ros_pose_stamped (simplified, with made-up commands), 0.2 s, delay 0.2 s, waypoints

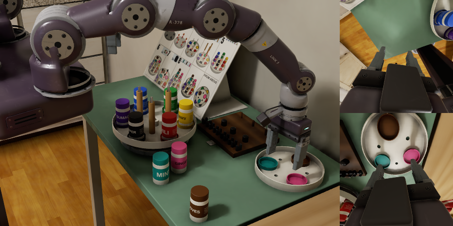R 530 -439 60, -2 0 -100, 1 -100 0, 77. L 410 196 201, 1 0 -100, -67 -74 0, 60. Base. Camera -275 -1000 704, 53 69 -48, 79 -61 0
right_pose: {position: {x: 0.5304, y: -0.4393, z: 0.0600}, orientation: {x: -1.000, y: -0.006, z: 0.008, w: 0.002}}
right_gripper: {position: 0.0768}
left_pose: {position: {x: 0.4104, y: 0.1962, z: 0.2006}, orientation: {x: -0.933, y: 0.359, z: -0.003, w: 0.001}}
left_gripper: {position: 0.0596}
base: {forward: 0.0000, left: 0.0000, turn_left: 0.000}

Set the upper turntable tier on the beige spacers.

right_pose: {position: {x: 0.5310, y: -0.4395, z: 0.0571}, orientation: {x: -1.000, y: -0.005, z: 0.006, w: 0.000}}
left_pose: {position: {x: 0.4105, y: 0.1963, z: 0.2005}, orientation: {x: -0.932, y: 0.362, z: 0.000, w: -0.001}}
base: {forward: -0.0003, left: -0.0002, turn_left: 0.000}
